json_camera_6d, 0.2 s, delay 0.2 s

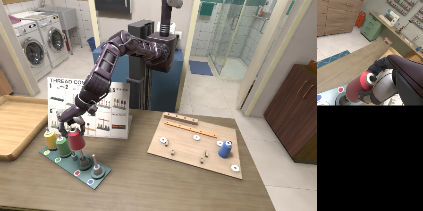R -301 99 586, -5 87 49, -98 6 -20, 35, tips 13 15 105, 20 63 105, 5 62 105, -9 36 47, -18 35 43. Base. Camera 1516, 7 -79 -61
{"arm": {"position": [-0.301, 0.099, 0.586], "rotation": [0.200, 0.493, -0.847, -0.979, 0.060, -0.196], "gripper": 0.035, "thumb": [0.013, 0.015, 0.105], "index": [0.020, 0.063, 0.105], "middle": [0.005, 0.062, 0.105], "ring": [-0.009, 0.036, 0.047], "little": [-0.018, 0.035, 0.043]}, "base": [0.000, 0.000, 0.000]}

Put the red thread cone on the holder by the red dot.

{"arm": {"position": [-0.302, 0.116, 0.600], "rotation": [0.200, 0.495, -0.846, -0.979, 0.069, -0.191], "gripper": 0.020, "thumb": [0.015, 0.034, 0.101], "index": [0.019, 0.053, 0.103], "middle": [0.005, 0.053, 0.103], "ring": [-0.009, 0.036, 0.047], "little": [-0.018, 0.034, 0.043]}, "base": [0.000, 0.000, 0.000]}
